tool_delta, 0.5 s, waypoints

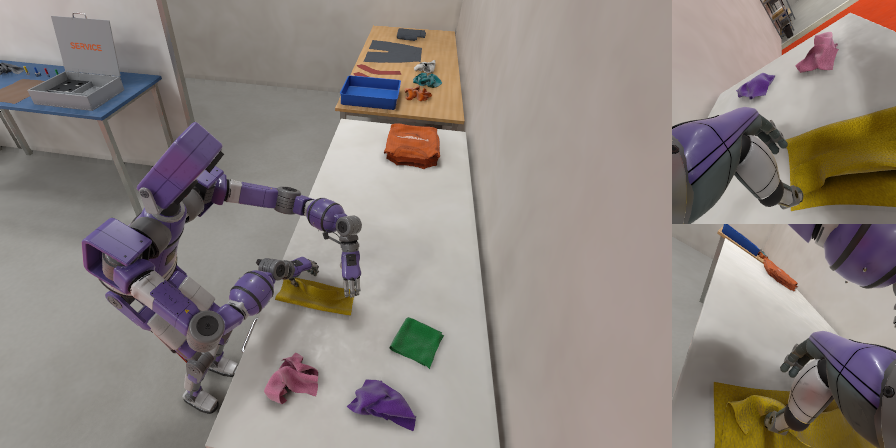R -104 1127 986, 14 98 15, 67 -21 71, 60, tips 15 9 124, 21 84 125, 4 85 125, -13 85 121. L 59 1088 914, 0 100 2, -12 -2 99, 58, tips 15 -11 124, 21 -84 125, 4 -83 125, -13 -84 121. Base. Camera 1956, 1 66 75, 100 -2 0

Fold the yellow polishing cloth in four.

R500500500500501500501t500500500i500500500m500500500r500500500 L515498503490500503502t500501500i500499500m500499500r500499500 B500500500
